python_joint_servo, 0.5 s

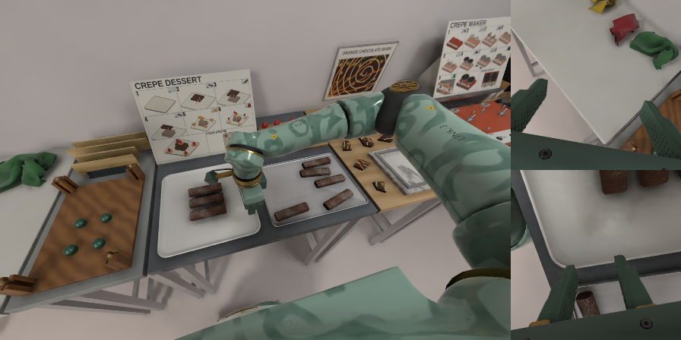R joints 90 25 -105 110 -127 91 -33, 390 -71 80, 0 0 -100, 100 5 0, 41. L joints 118 129 -74 127 101 -100 -119, 240 642 371, 58 50 -65, 65 -76 -1, 102. Torso joints 377. Base. Head -15 50. Camera 127 -19 549, 62 -17 -77, -26 -97 0
right.servo_j([1.575, 0.433, -1.828, 1.919, -2.218, 1.580, -0.571])
right.gripper.move(0.041)
left.servo_j([2.058, 2.255, -1.296, 2.208, 1.764, -1.753, -2.073])
left.gripper.move(0.102)
torso.move(0.377)
base.move(0.000, 0.000, 0.000)
head.move(-0.262, 0.873)

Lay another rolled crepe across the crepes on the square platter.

right.servo_j([1.654, 0.780, -1.894, 2.184, -2.218, 1.564, -0.700])
left.servo_j([2.057, 2.254, -1.296, 2.208, 1.763, -1.754, -2.072])
